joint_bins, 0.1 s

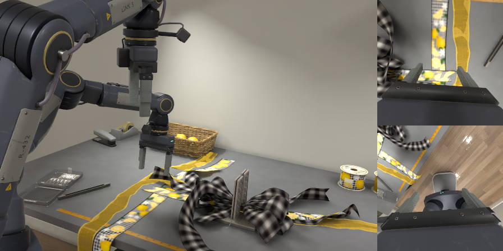R joints -50 32 2 57 -14 106 50, 373 61 444, 0 0 -100, 0 -100 0, 110. L joints 49 51 44 55 -48 86 33, 515 499 118, -10 -10 -99, -70 71 0, 88. Torso joints 576. Camera 212 -756 631, 30 91 -27, 95 -30 5

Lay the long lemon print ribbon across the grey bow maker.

128 128 128 128 128 128 128 255 126 133 126 122 128 128 126 204 128
